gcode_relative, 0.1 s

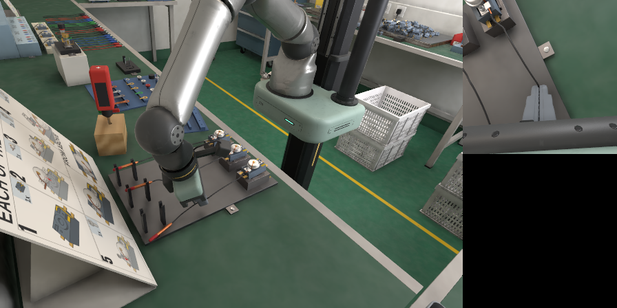R 536 250 40, -39 -3 -92, 34 92 -17, 0. Base. Camera 772 632 503, -50 -63 -60, -82 57 8

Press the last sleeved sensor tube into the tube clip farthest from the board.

G91 G1 X-1.6 Y2.4 Z-0.8 A0.4 B-0.4 C2.9 S0.5
